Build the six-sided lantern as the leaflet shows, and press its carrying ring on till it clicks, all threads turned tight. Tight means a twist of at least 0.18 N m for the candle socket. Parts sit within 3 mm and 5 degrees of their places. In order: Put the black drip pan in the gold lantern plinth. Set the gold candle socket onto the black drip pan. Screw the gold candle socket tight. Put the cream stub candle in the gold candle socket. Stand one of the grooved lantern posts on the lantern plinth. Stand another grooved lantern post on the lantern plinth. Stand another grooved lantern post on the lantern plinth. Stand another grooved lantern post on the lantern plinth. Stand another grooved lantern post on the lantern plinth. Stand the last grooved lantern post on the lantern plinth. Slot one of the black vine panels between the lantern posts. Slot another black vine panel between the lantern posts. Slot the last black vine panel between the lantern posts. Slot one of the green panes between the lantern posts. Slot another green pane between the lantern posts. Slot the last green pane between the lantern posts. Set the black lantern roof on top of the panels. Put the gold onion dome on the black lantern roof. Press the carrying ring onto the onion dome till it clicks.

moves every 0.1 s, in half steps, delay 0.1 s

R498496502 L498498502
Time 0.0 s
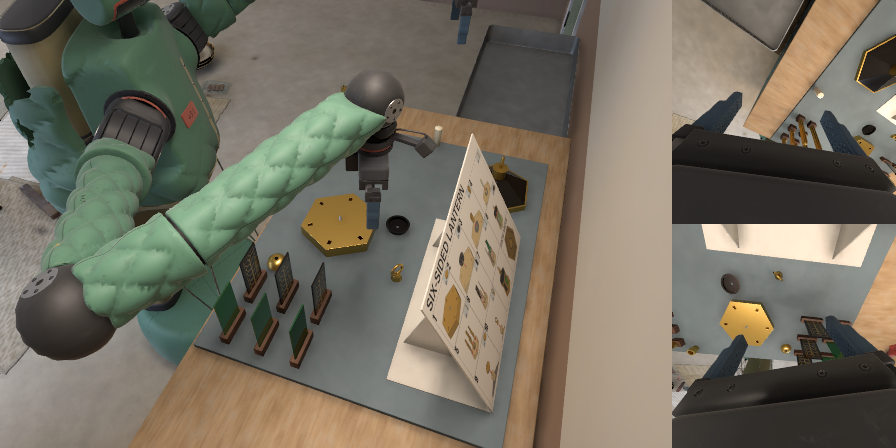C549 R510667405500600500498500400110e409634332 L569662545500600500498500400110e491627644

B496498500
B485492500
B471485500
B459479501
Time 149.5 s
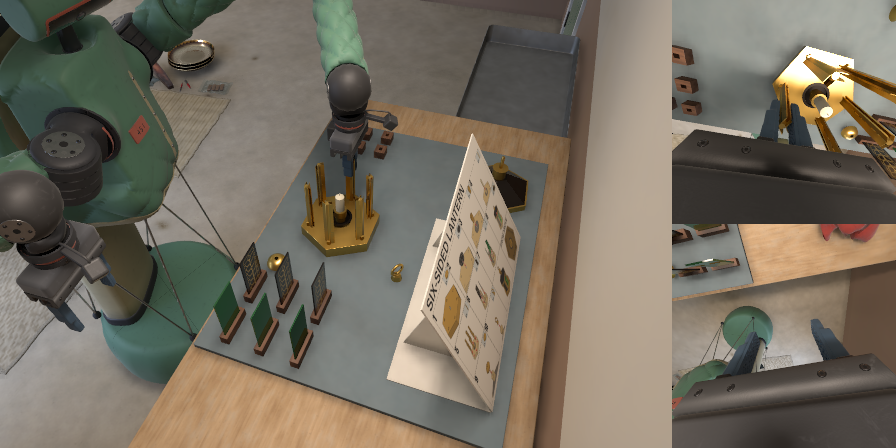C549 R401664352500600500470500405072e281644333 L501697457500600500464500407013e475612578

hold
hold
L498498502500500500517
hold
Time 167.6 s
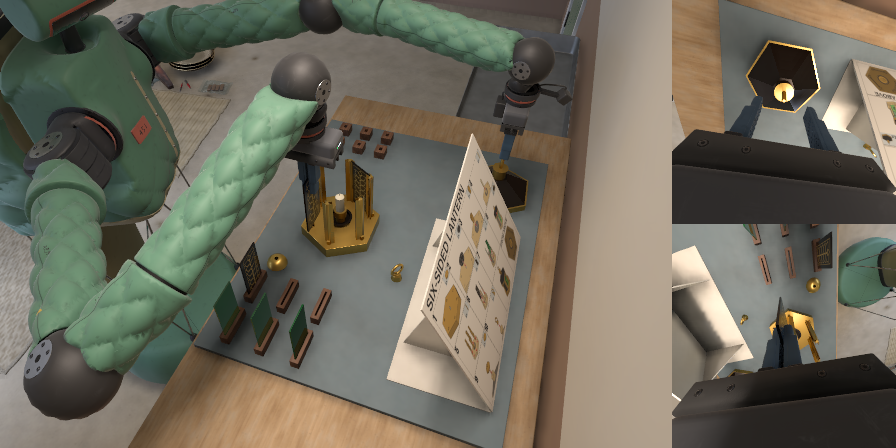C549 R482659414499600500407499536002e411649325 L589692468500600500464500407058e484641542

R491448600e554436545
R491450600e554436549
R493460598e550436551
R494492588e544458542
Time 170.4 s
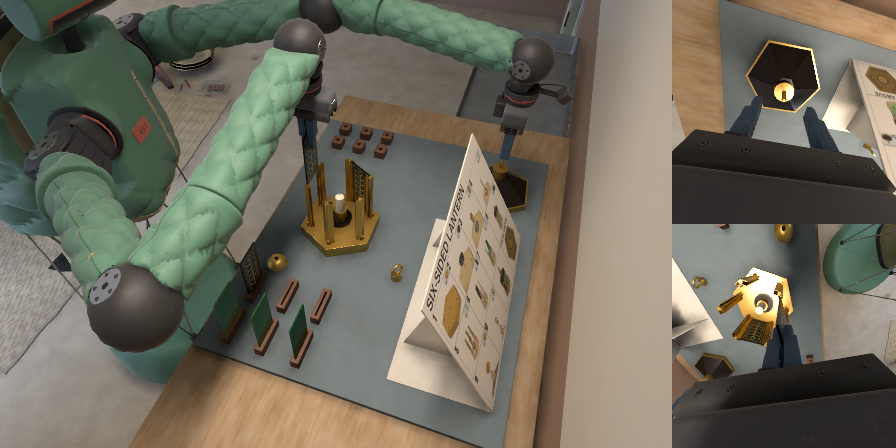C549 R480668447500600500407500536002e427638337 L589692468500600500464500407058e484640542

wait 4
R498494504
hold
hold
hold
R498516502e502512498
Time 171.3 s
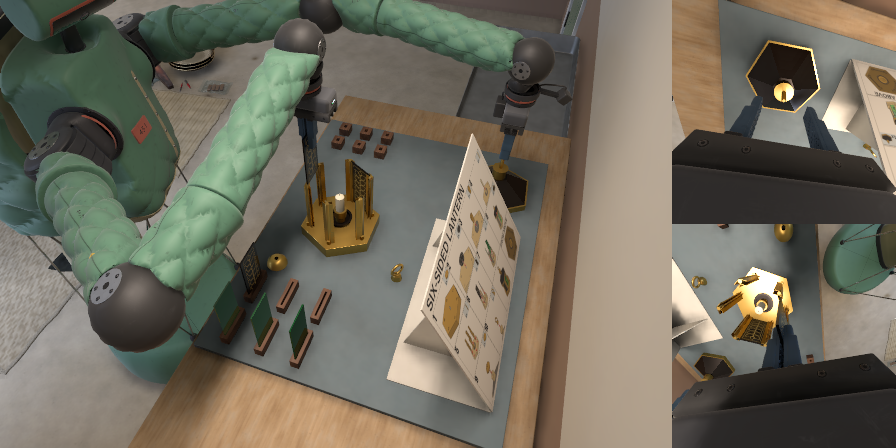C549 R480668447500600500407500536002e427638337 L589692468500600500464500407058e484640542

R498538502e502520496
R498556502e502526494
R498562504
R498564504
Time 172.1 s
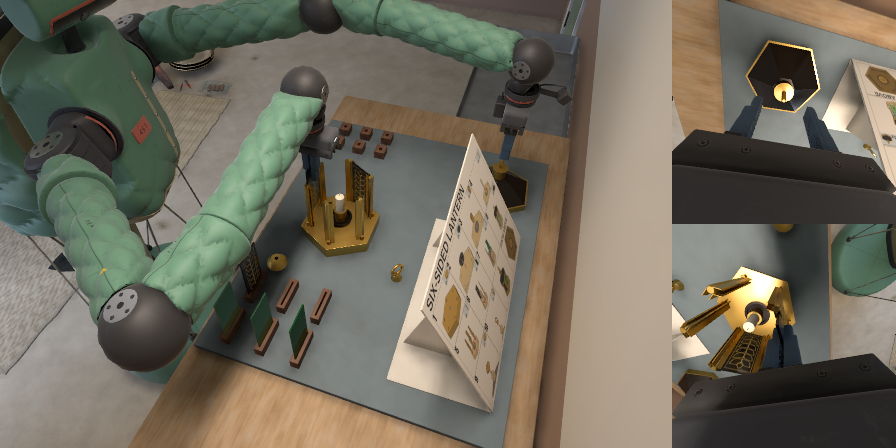C549 R480694447500600500407500536002e427649334 L589692468500600500464500407058e484641542

R498524504e504512500
R498508504
hold
hold
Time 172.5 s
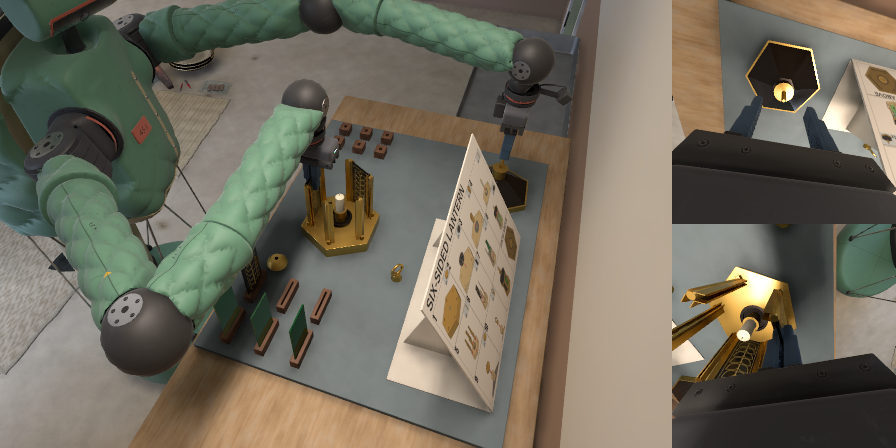C549 R480697447500600500407500536002e427649334 L589692468500600500464500407058e484640542

hold
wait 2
R498498502500500500519
hold
hold
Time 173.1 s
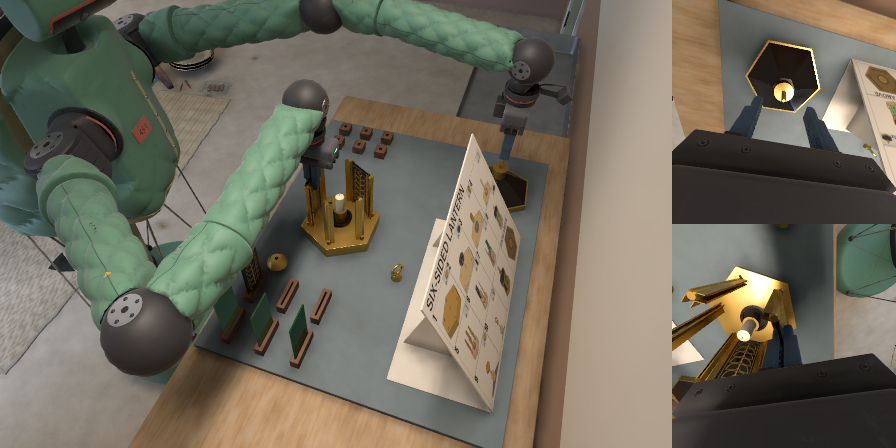C549 R480698447500600500407500536008e427649334 L589692468500600500464500407058e484641542

hold
hold
hold
hold
R498480502 L496482504
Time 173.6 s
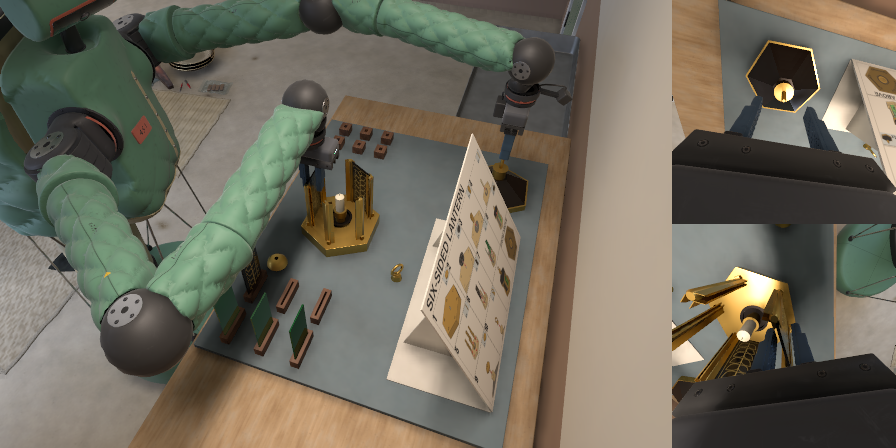C549 R480698447500600500407500536021e427650334 L589692468500600500464500407058e484641542

R498462502 L496464504
R498444504 L494446504
R498434504 L492438504
R498440502 L494444504
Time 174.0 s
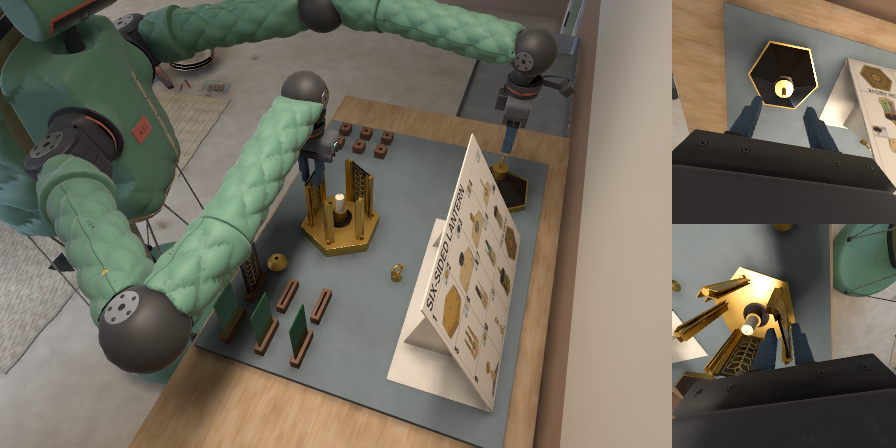C549 R480689448500600500407500536021e427646335 L589684468500600500464500407058e483637540

R498458502e502488504 L494462506
R498480502e502492504 L494480504
R498492502 L496492504
hold
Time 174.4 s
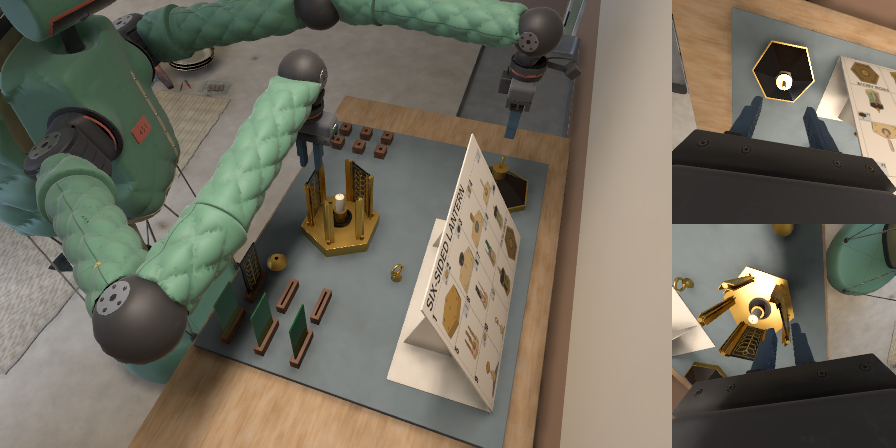C549 R480682447500600500407500536021e427643335 L589677468500600500464500407058e482636538

hold
L494498504500500500500 B500499500
B498495500
B496487500
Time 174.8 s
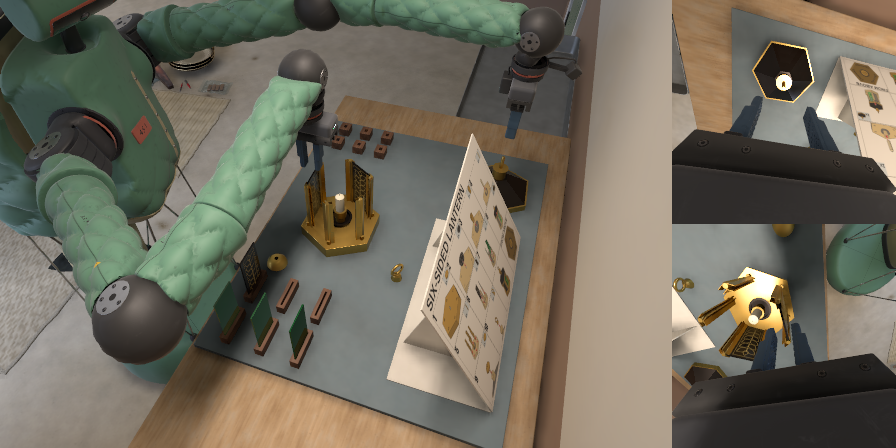C549 R480682447500600500407500536021e426643334 L589677468500600500464500407058e482636536

L492496502 B493478500
B490470500
B488463500
B487457500
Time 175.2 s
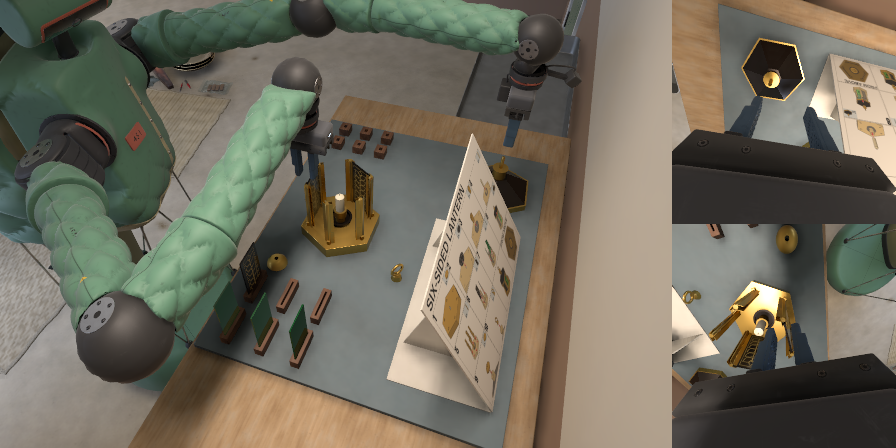C549 R476682436500600500407500536021e421643321 L585677457500600500464500407058e477636523

B486454500
B485453500
B485453499
B485456499
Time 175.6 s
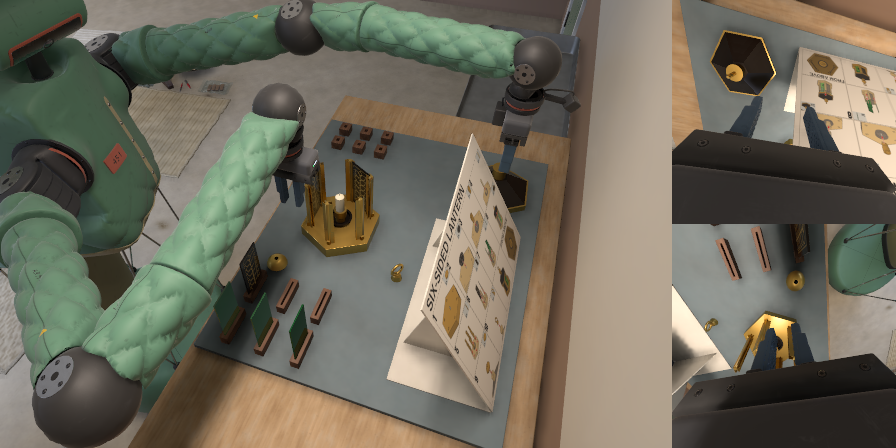C549 R470682416500600500407500536021e415643302 L578677437500600500464500407058e471636504

B487459499
B489465499
B491473500
B494482500
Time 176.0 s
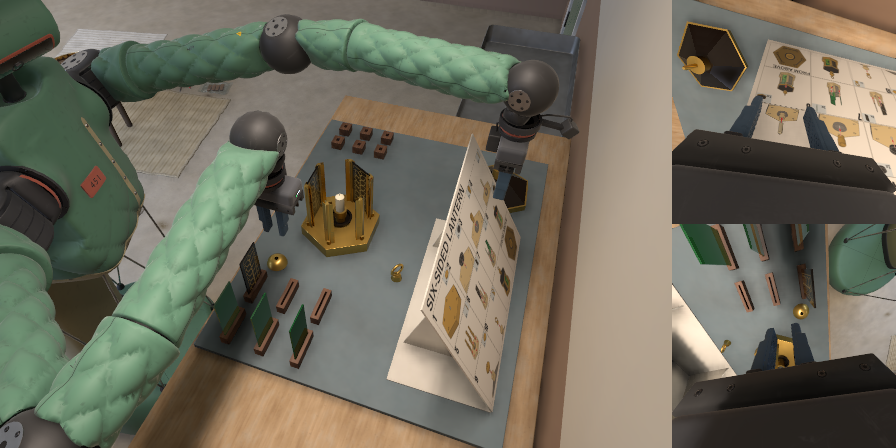C549 R464682400500600501407500536021e410643287 L572677420500600500464500407058e465636489

B497490500
hold
hold
hold
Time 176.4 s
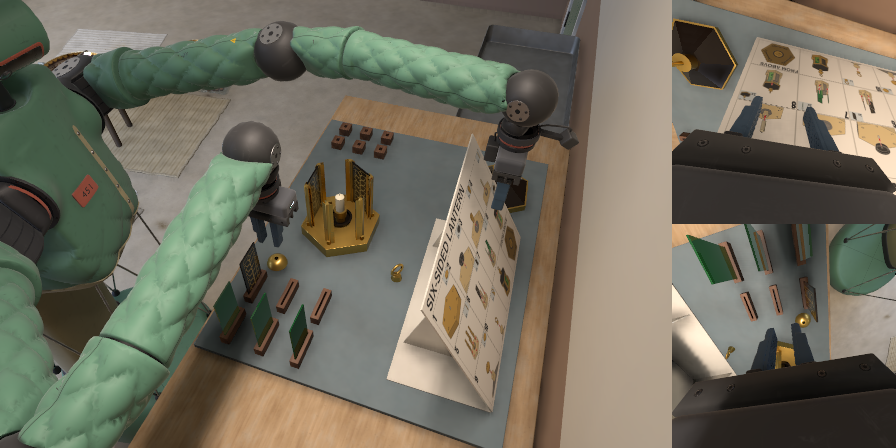C549 R463682397500600500407500536021e409643285 L571677417500600500464500407058e465636487

hold
hold
hold
hold
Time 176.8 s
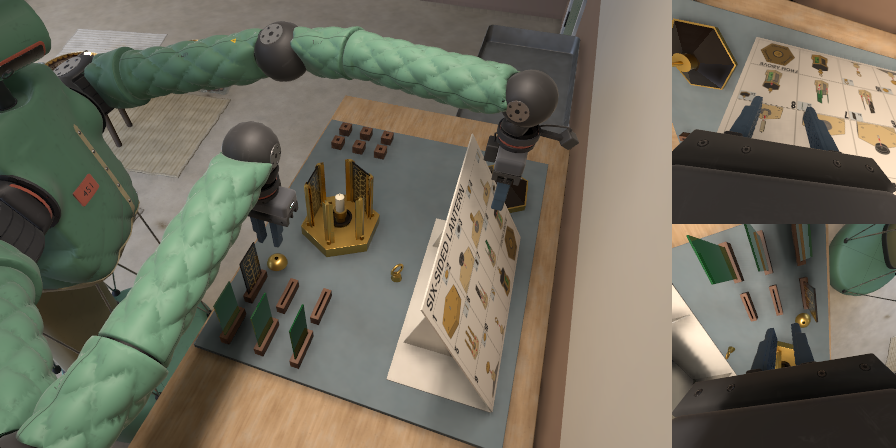C549 R462682396500600500407500536021e409643284 L571677417500600500464500407058e464636486

R484508507 L501498524
R469518510500500500503 L510498545
R453530516 L518496571
R441538519 L525498591
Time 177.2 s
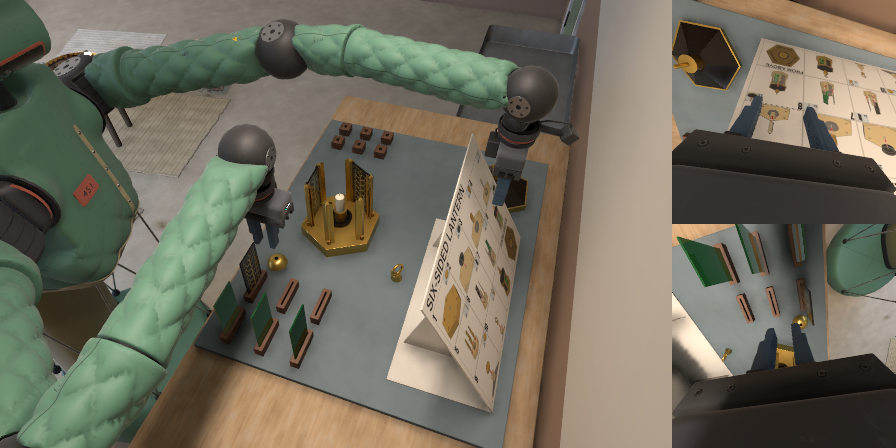C549 R459685398500600500407500536024e408645284 L573677423500600500464500407058e466636492

R447534517 L529498602
R463522512 L529498602e508526502
R482510507 L527498599e506524498
L525498603e508526502
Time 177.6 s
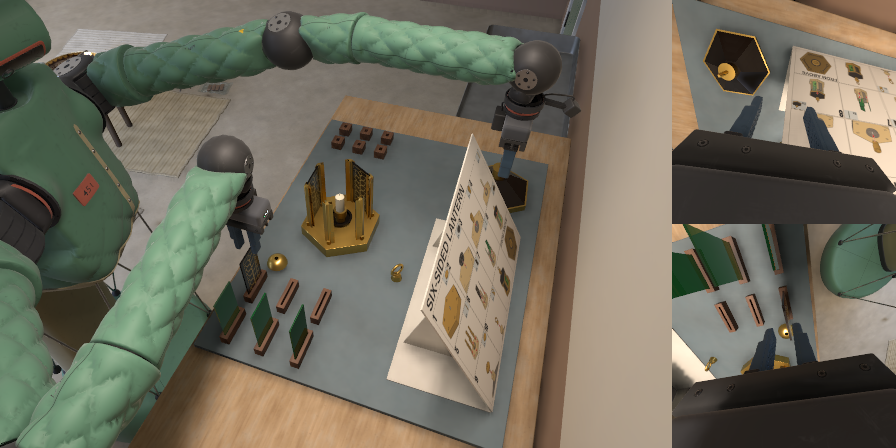C549 R449692400500600500407500536024e408647283 L581677444500600500464500407058e467637502

L517500603e507524520
L509502607e506518542
L495502606e503508566
L483504605
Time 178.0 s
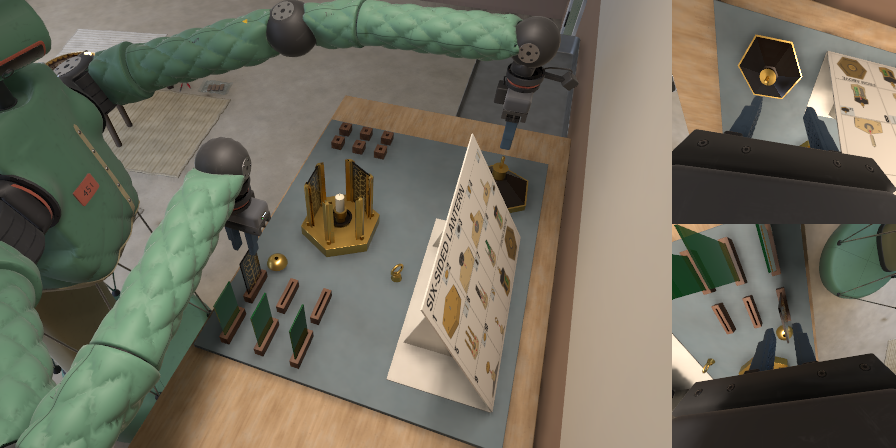C549 R449692400500600500407500536024e408647283 L585678466500600500464500407058e467635520

L471504599
L465508590
L468506572e491506564
L477504551e492504534
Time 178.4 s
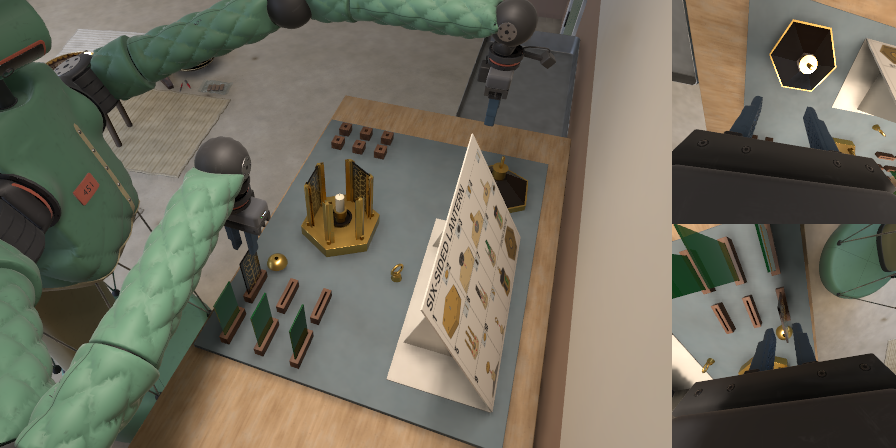C549 R449692401500600500407500536024e407647282 L579680486500600500464500407058e463633543

L487498523e502510502
hold
hold
hold
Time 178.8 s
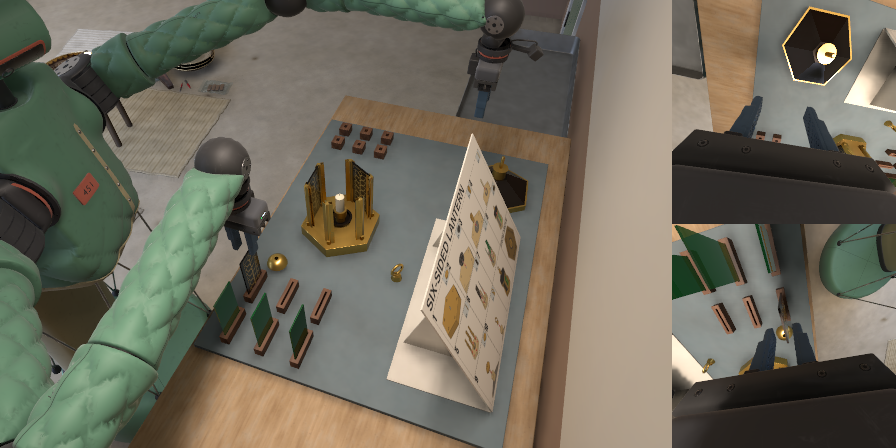C549 R449692400500600500407500536024e407647282 L577680490500600500464500407058e462632547

R496512504498500500495
R496526504498500500494e510510504
R498536502e508516502
R498538502e508520500
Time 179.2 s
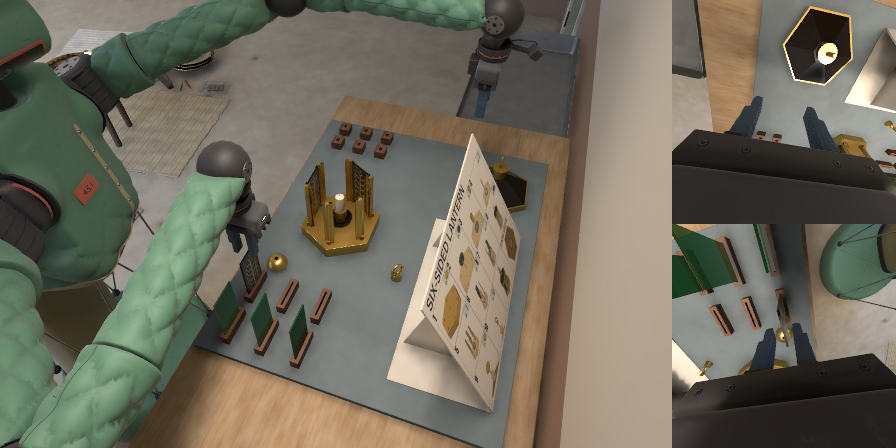C549 R449696401500600500407500536018e408648282 L577680491500600500464500407058e462632547

R498538502
R498528502
R498516502
hold
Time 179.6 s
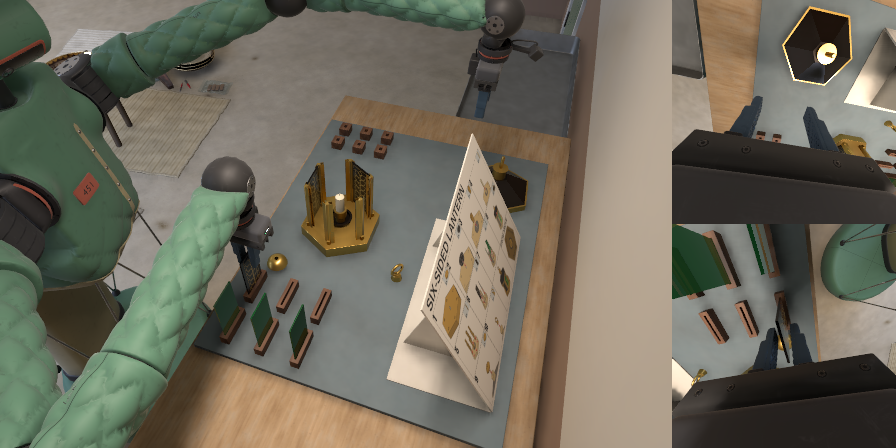C549 R449704400500600500407500536018e408651282 L577680490500600500464500407058e462632547

hold
R498496502500500500481
hold
hold
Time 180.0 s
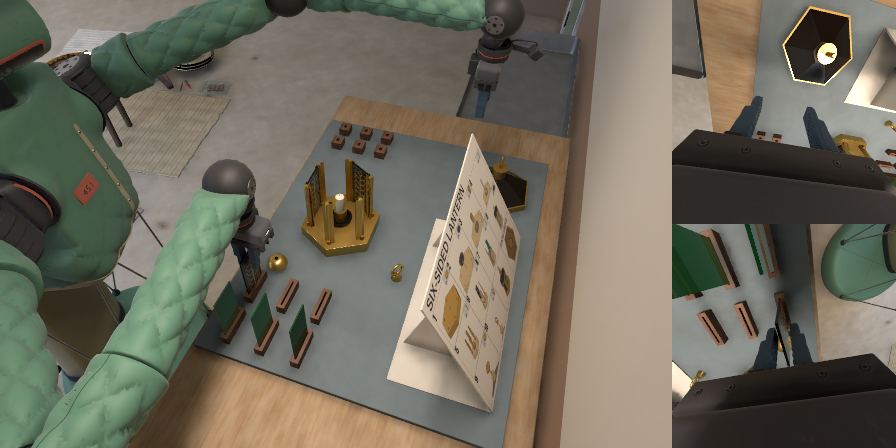C549 R449704400500600500407500536003e408651282 L577680490500600500464500407058e462632547

hold
hold
hold
R498478504
R498454504
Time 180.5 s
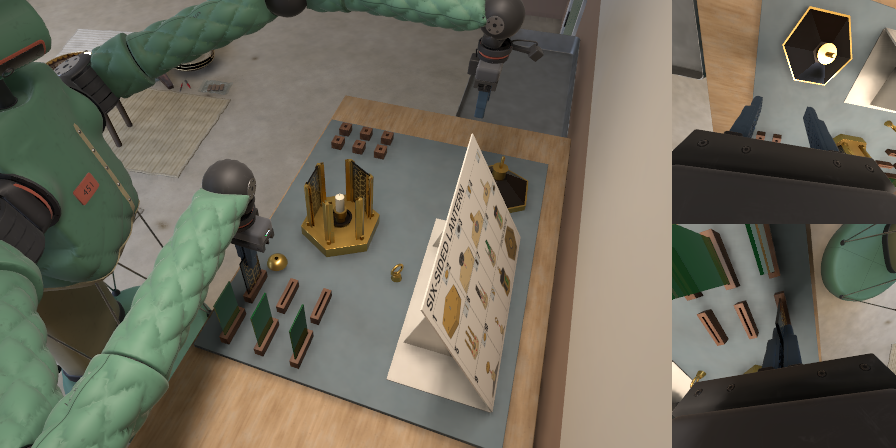C549 R449703401500600500407500536002e408651282 L577680490500600500464500407058e462632547

R498424502
R498406502500496500500e499464510
R506398508500488500500e507458516
R517396513500476500500e519462523
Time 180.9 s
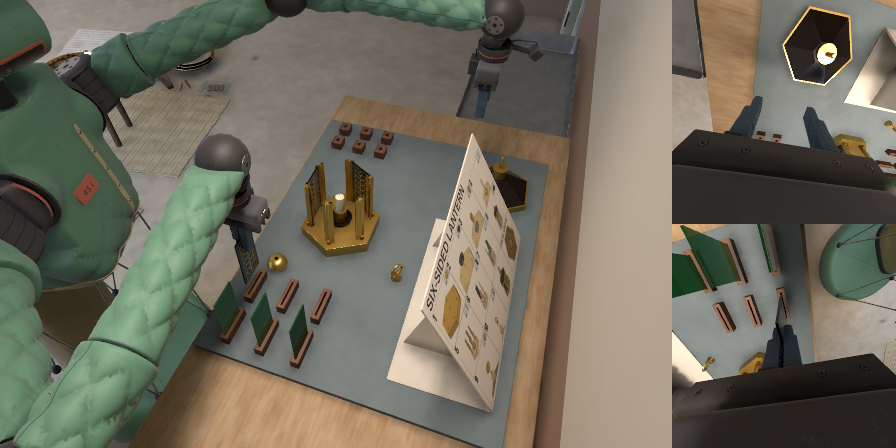C549 R450685401500600500405500532002e408643284 L577680490500600500464500407058e462632547

R533410522498458500500e536472532
R549418528500440498500e546478540
R556432535500426500500e556488547
R558446535500422500500e560496549
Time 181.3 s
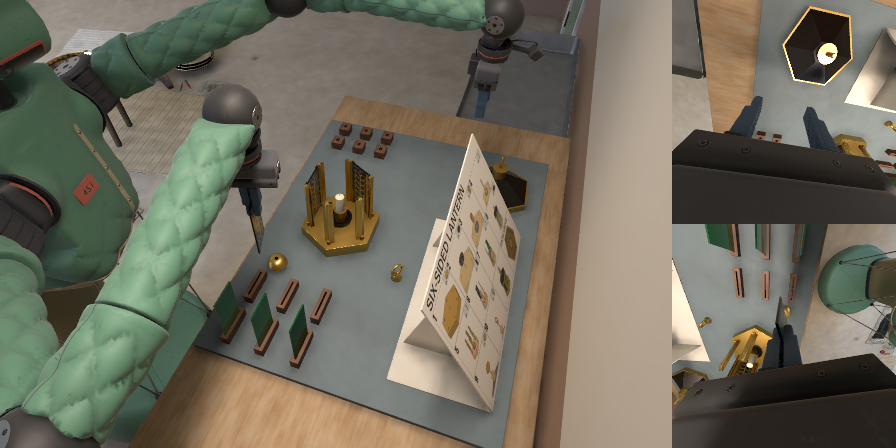C549 R459668406500600500400500491002e416637291 L577680490500600500464500407058e462632547

R560452537500420498500e561500553
R562452537500420498500e559502553
R560454537500420498500e551492553
R560452537500418500500e541470554
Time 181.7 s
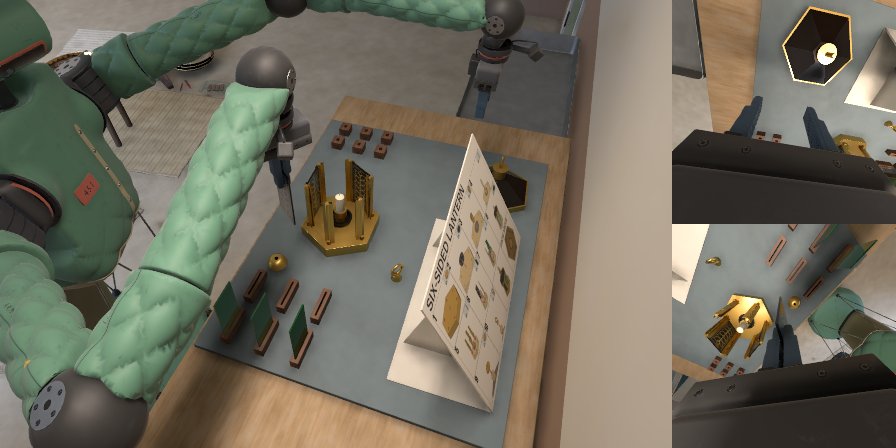C549 R473658414500600500424500435002e426635302 L577680490500600500464500407058e462632547

R558452537498420500500e535462554
R560452537500420498500e533464556
R560458537500420498500e533470556
R558468535500422498500e531472554
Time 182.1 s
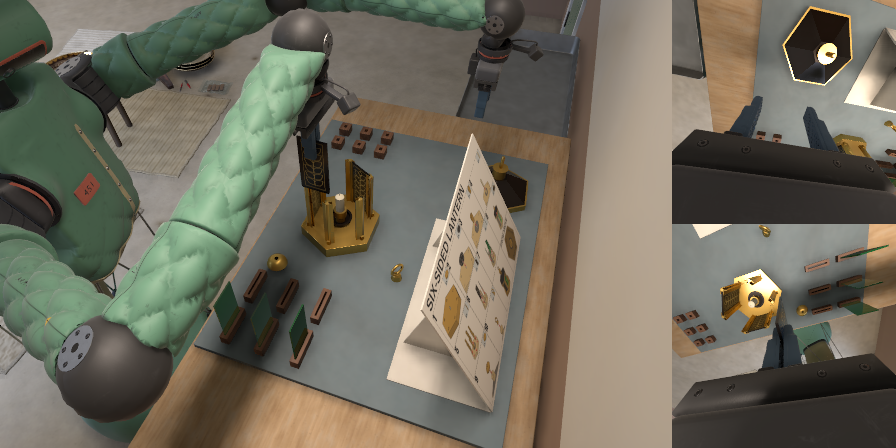C549 R487649422500600500474500403002e432625313 L577680490500600500464500407058e462632547

R550502533500430498500e536500544
R543532526500442498500e538528532 L496498502
R525546515500466500500e531538518
R508540504e520532507
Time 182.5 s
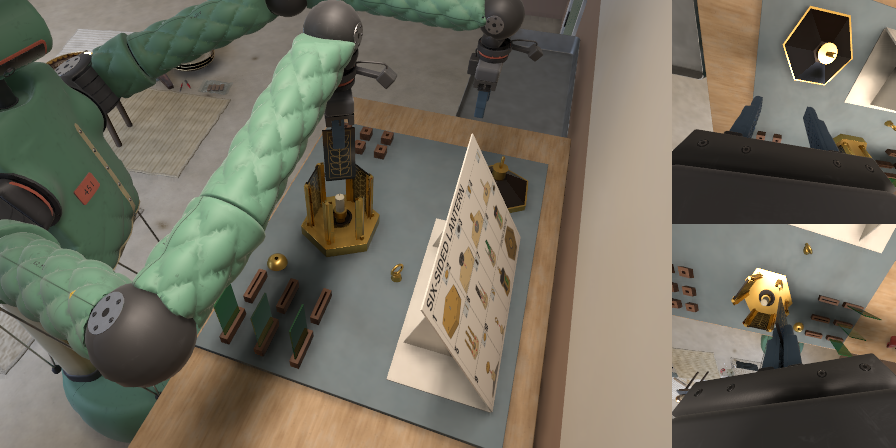C549 R497654427500600500515500401002e438627319 L577680491500600500464500407058e462632547

R496520500e510520503
hold
hold
hold
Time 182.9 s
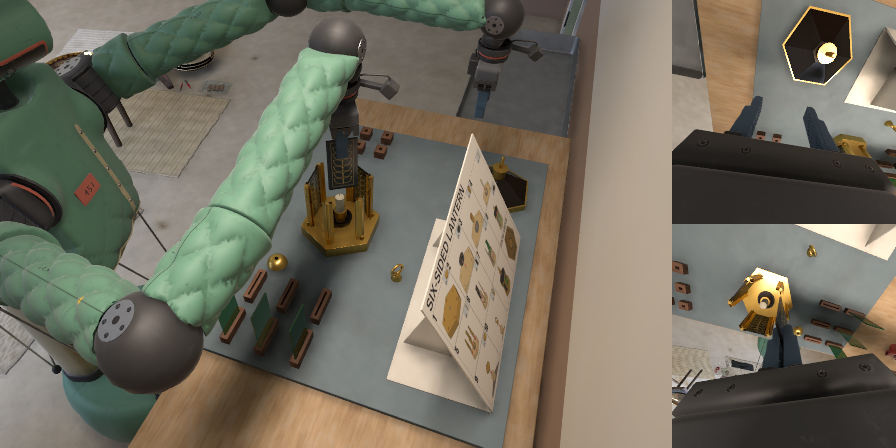C549 R496657427500600500516500401002e438629318 L577680490500600500464500407058e462632547

hold
hold
hold
R498498500
hold
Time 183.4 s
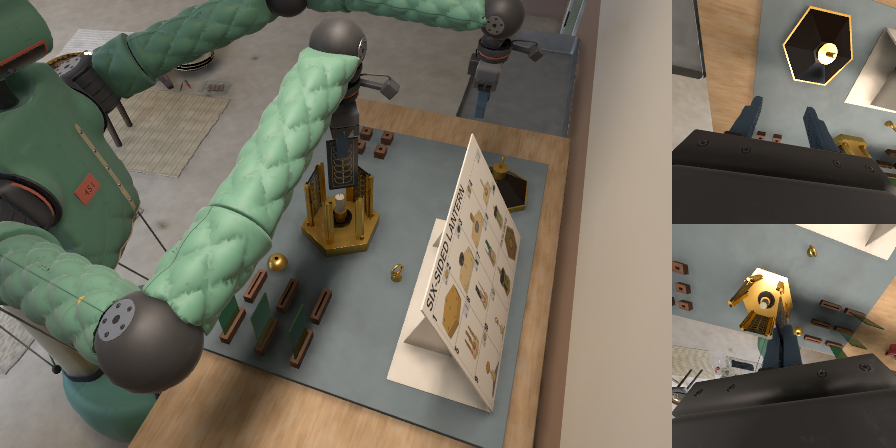C549 R497657427500600500516500401002e438629318 L577680490500600500464500407058e462632547

hold
hold
R498514502
R496532502
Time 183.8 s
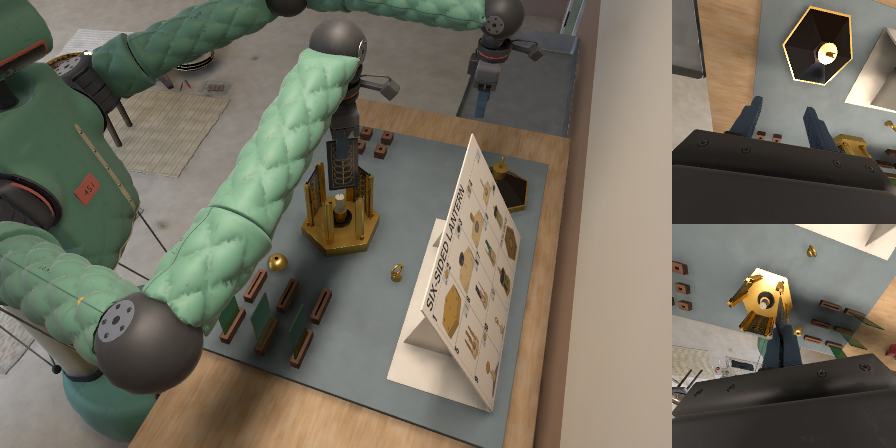C549 R497659427500600500516500401002e438629318 L577680490500600500464500407058e462632547

R496536500
R498526500
R498518502
R498512502
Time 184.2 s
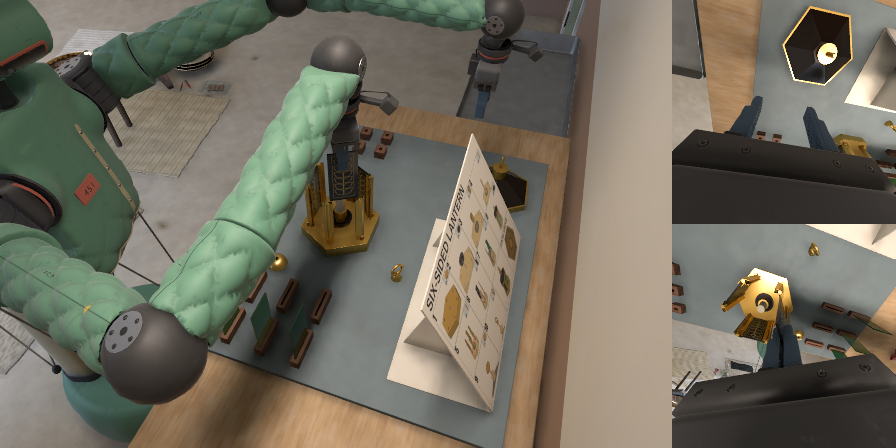C549 R497666427500600500516500401002e439633317 L577680490500600500464500407058e462632547

R498508502
R496506502
hold
R498498502
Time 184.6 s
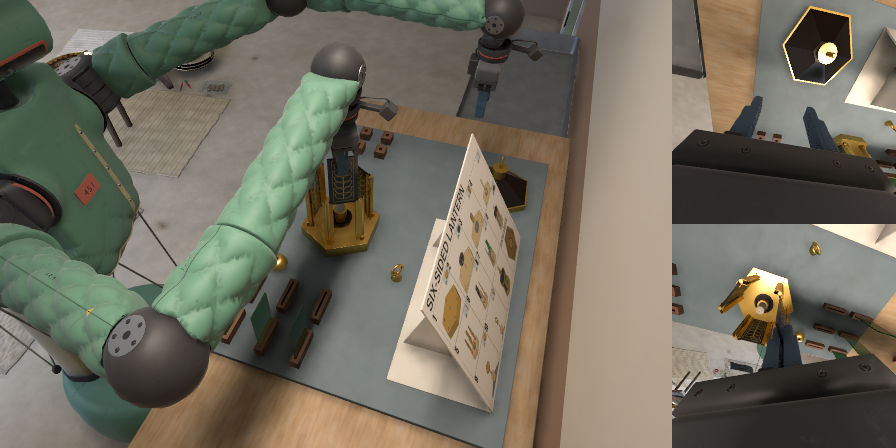C549 R496668427500600500516500401002e439634316 L577680490500600500464500407058e462632547

hold
hold
R498518502e508512504
R498540502e510522503
R498556502e512532501
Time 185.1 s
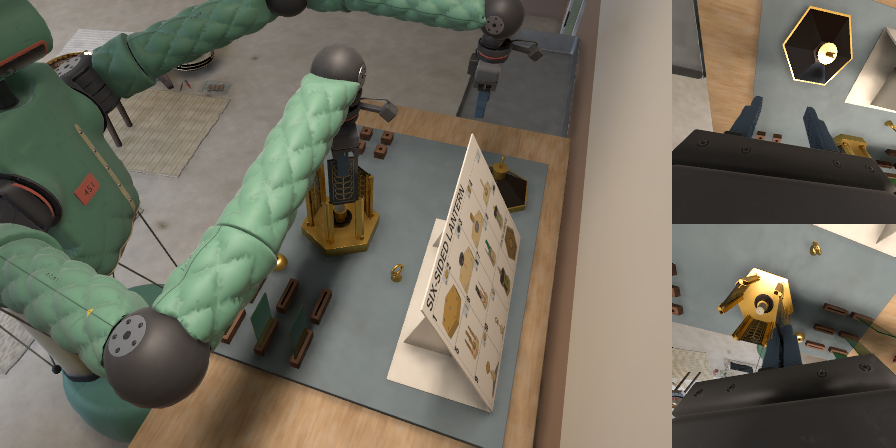C549 R496671427500600500516500401002e439636316 L577680490500600500464500407058e462632547

R498560502
R496564502
R496564502
R498562500
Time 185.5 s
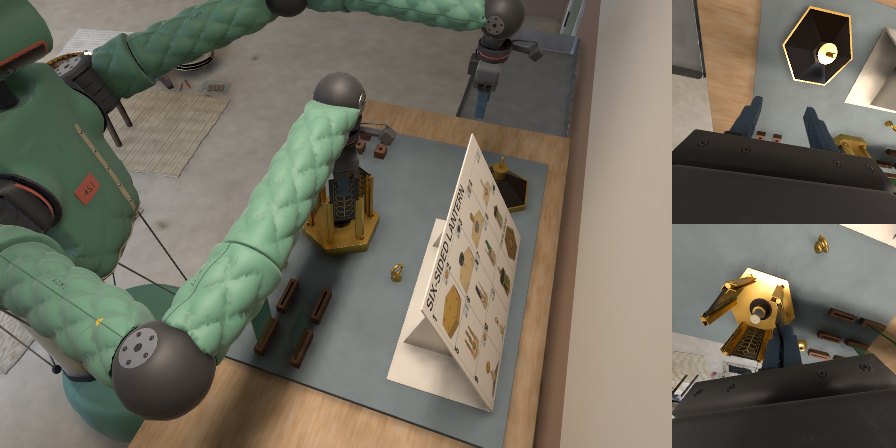C549 R496685427500600500516500401002e440643314 L577680490500600500464500407058e462632547

R498556502e510532501
R498542502
R498524502
R498510502
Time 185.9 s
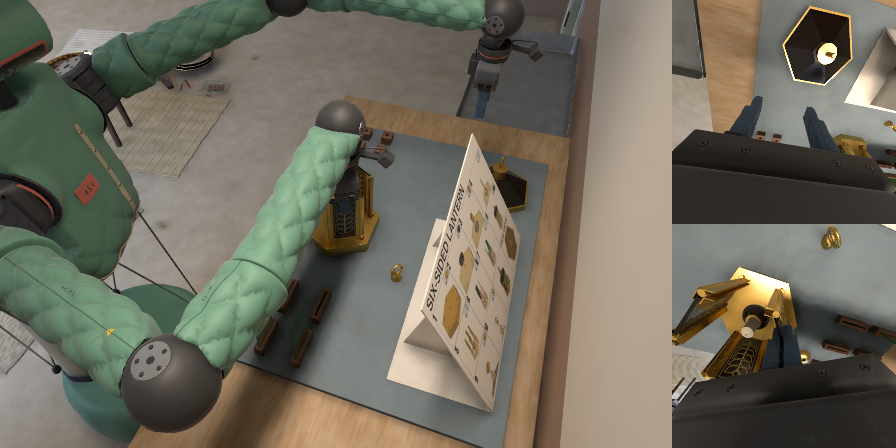C549 R497696427500600500516500401002e441646313 L577680490500600500464500407058e462632547

hold
hold
R498498502500500500519
hold
hold
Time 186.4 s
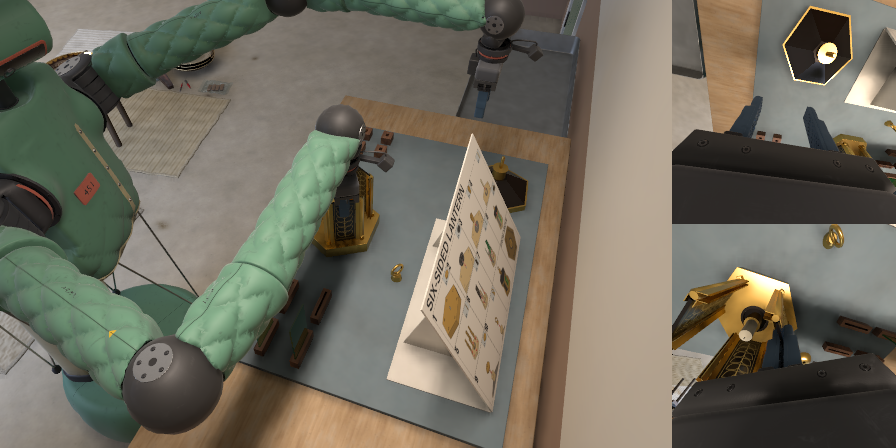C549 R497697427500600500516500401002e441647314 L577680490500600500464500407058e462632547

hold
hold
hold
hold
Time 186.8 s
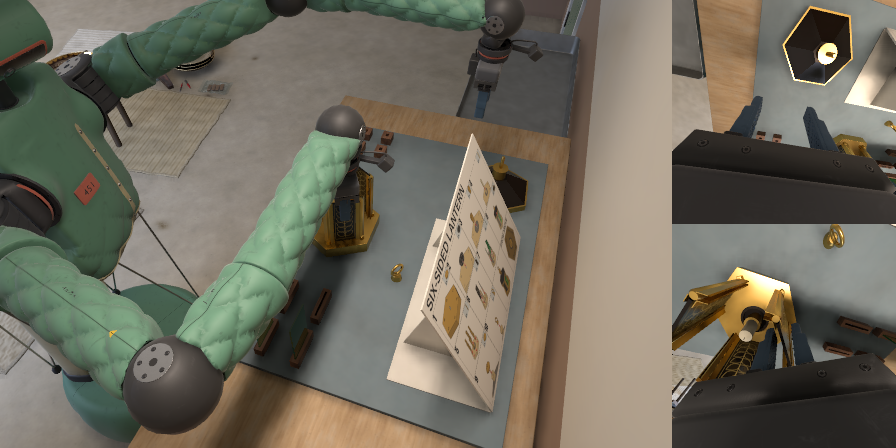C549 R497698427500600500516500401021e441647313 L577680490500600500464500407058e462632547

hold
R498476502
R498452500
R496426500
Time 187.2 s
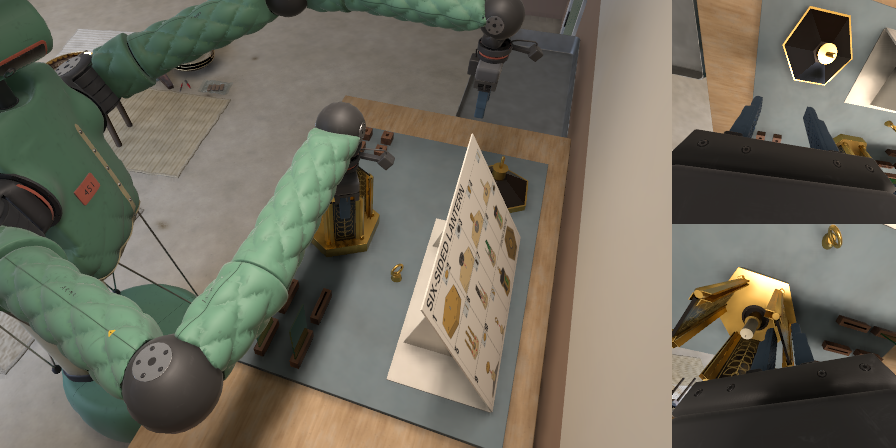C549 R497693427500600500516500401021e440645314 L577680490500600500464500407058e462632547

R492410496500508500500e496464508
R481408477500526498500e480460491
R466424456498546500500e467468472
R455454440500564500500e458484458
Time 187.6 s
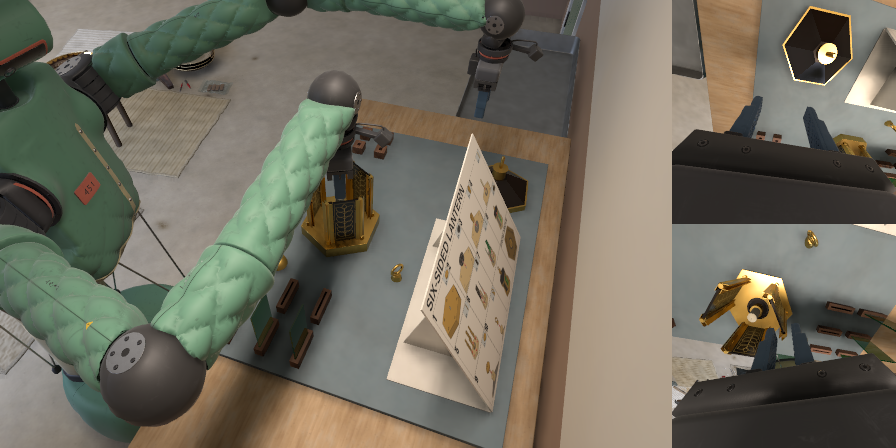C549 R493675422501600500497500400021e435636310 L577680491500600500464500407058e462632547

R451480431500574500503e451496447
R448498427500576502500e447502445
R447502429500576502500e445506445
R449502433500574500500e445508447
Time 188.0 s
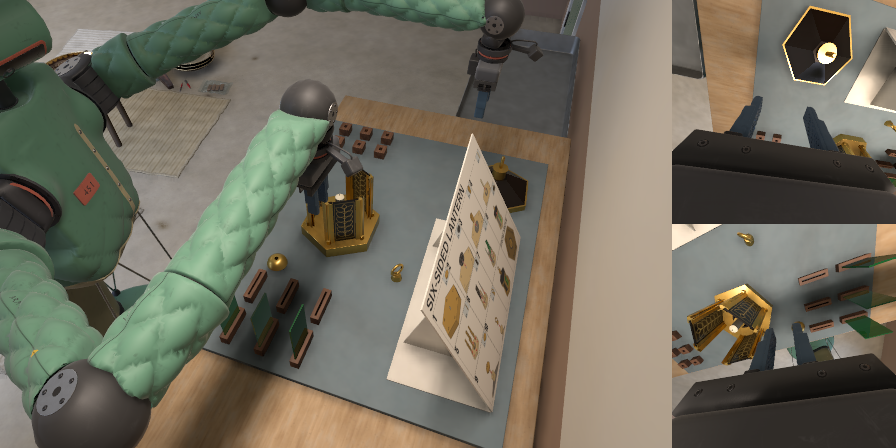C549 R482674406500600500445500417024e422635297 L577680490500600500464500407058e462632547

R447504431500576500500e441512447
R449502433500576500500e440512451
R449504429500578502500e436514451
R449502431500576502500e436518453
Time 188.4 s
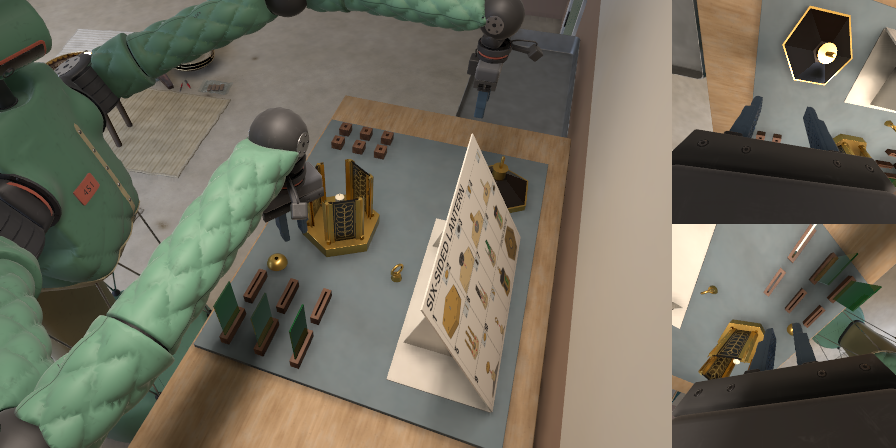C549 R472675391500600500408500461024e406637284 L577680490500600500464500407058e462632547

R447506431498576500500e436524455
R449512431498576500500e434526457
R451522435500572500500e436532461
R460544450500558500500e448536467
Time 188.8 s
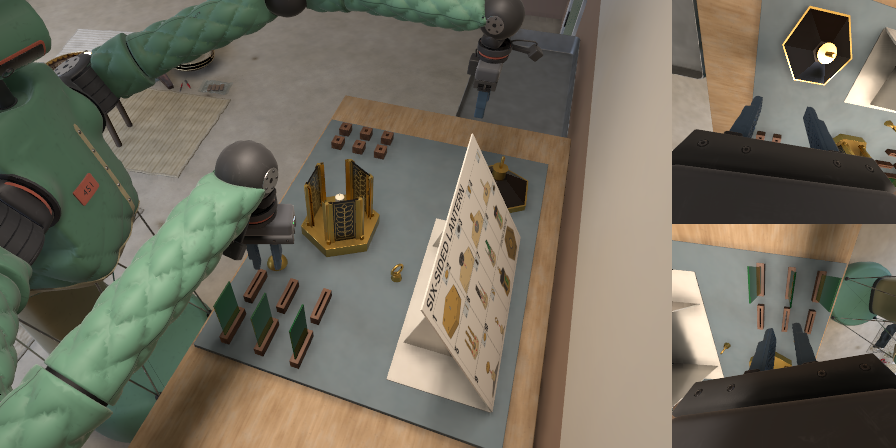C549 R461679375500600500401500516024e389642273 L577680490500600500464500407058e462632547

R472560465500540502500
R485560481500522502500
R494544496500508500500
R496522502
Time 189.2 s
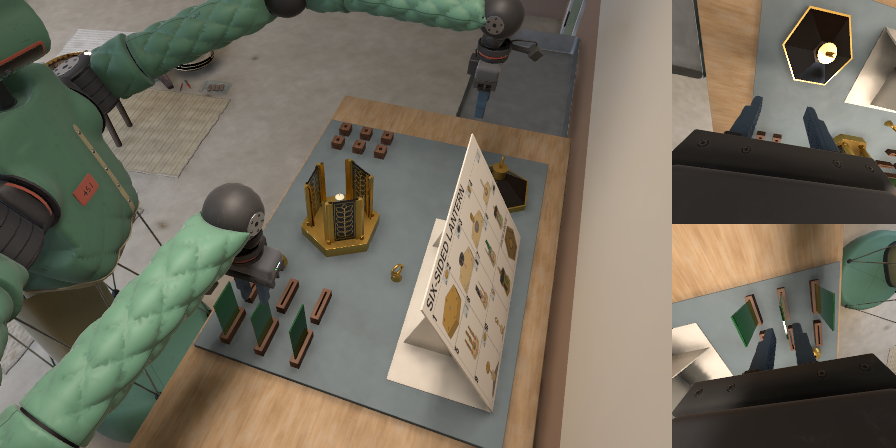C549 R458691370500600500407499536024e383649269 L577680490500600500464500407058e462632547

hold
hold
R498496502
R500500502498500500495
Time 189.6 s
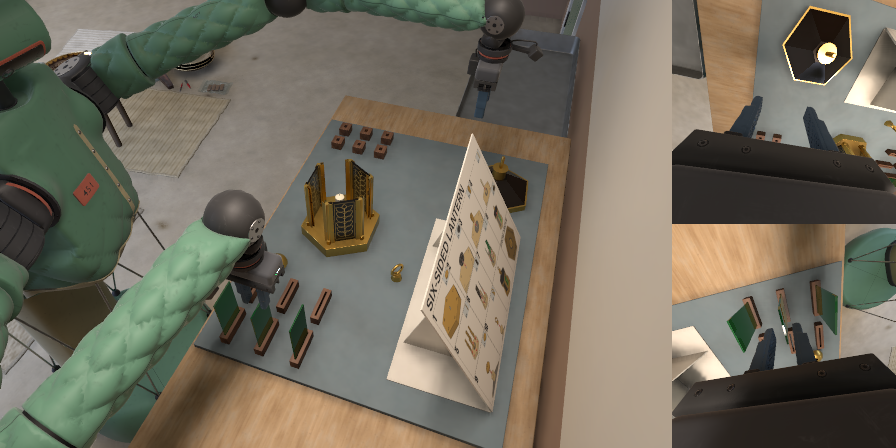C549 R457692370500600500407500536024e383649269 L577680490500600500464500407058e462632547

R500512502
R498526504500500500494
R496536504
R496540502e506510500
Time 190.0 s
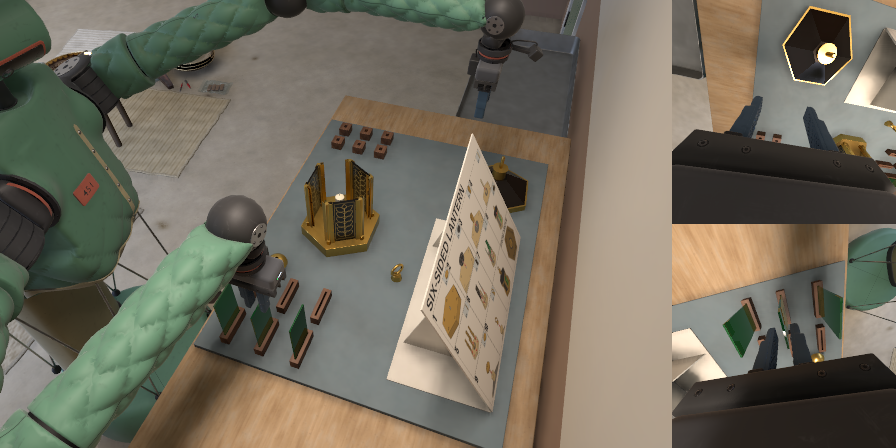C549 R457697370499600500407500536018e383650269 L577680490500600500464500407058e462632547

R498536502
R498528502
R498514502
R498502502
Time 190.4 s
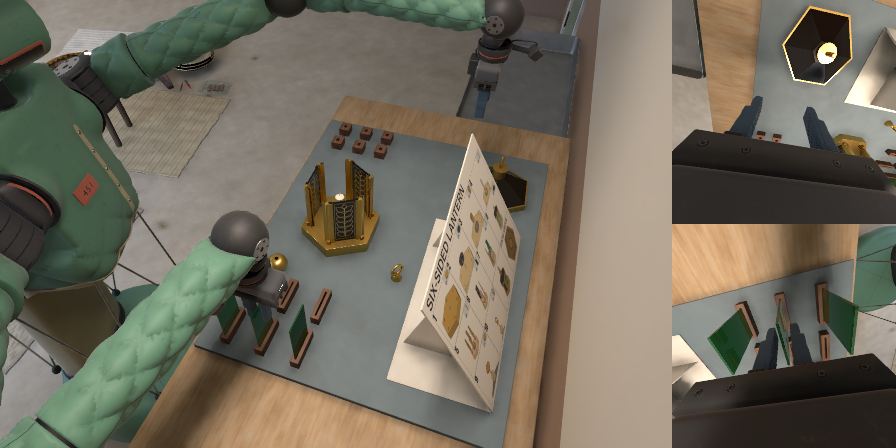C549 R457704370500600500407500536018e383653269 L577680490500600500464500407058e462632547

hold
R498496502500500500481
hold
hold
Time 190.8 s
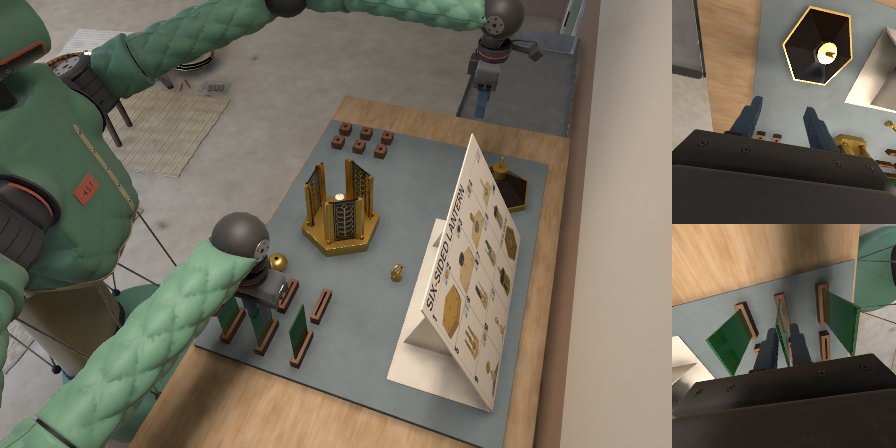C549 R457704370499600500407500536002e383653269 L577680490500600500464500407058e462632547

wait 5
R498496504
hold
hold
hold
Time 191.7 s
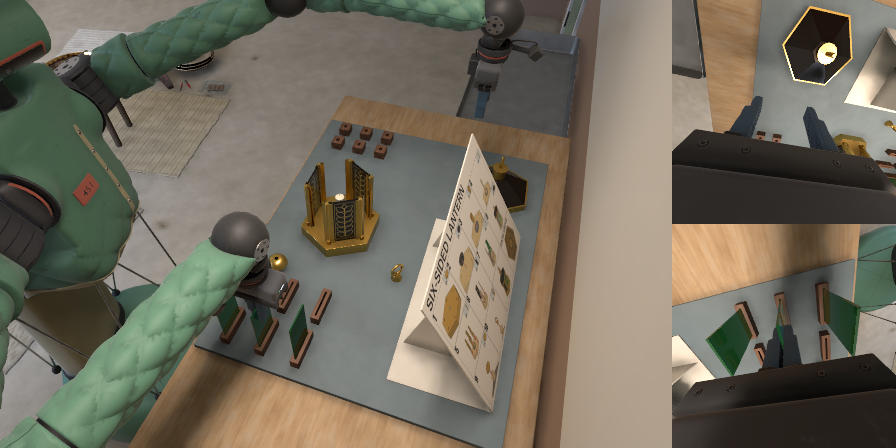C549 R457704370500600500407500536002e383653269 L577680490500600500464500407058e462632547

R496476502
R496450502
R498422504
R500404506e515466513
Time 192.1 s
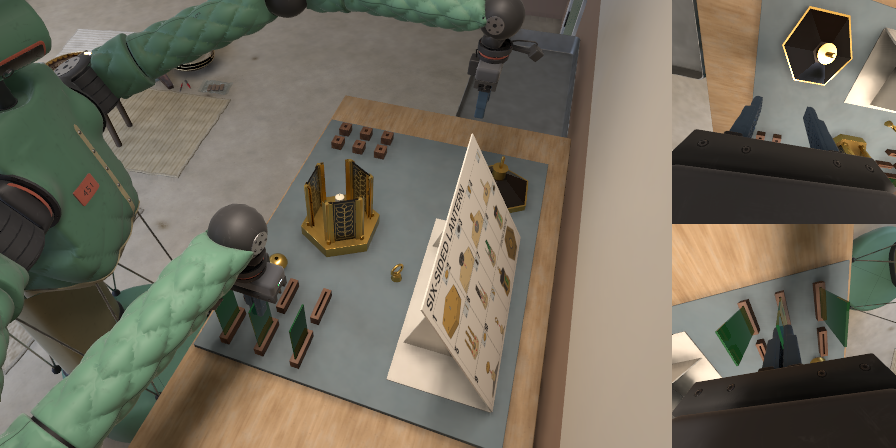C549 R457698370500600500407500536002e383652269 L577680490500600500464500407058e462632547

R503398516500504500500e523456519
R509400528498510500500e537450526
R519414551498518500500e556446537
R527430569500524500500e570444548
